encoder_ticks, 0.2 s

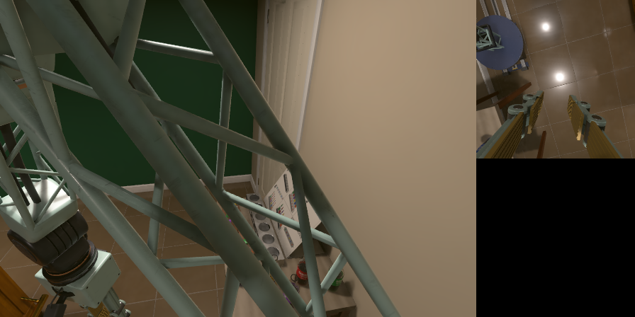R joints -53 33 125 -5 22 80, 406 474 301, 2 -3 -100, 40 92 -2, 50. Torso joints 314. Base. Camera 69 195 967, 84 -14 -52, -16 -99 0
1450,2428,3471,1996,2303,2961,50,314,0,0,2048

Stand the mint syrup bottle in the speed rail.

1492,2422,3500,1929,2290,3040,50,314,0,0,2048
